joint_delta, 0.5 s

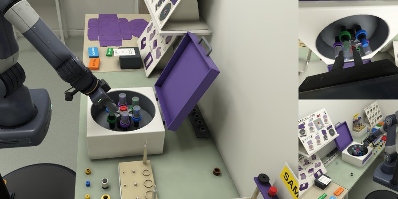R joints 26 15 122 56 28 -90, 428 -86 160, 55 16 -82, -28 96 0, 27. Torso joints 494. Base. Camera 400 -862 792, 16 78 -61, 99 -16 6

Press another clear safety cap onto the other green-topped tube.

R501520507545486448491 B500500500
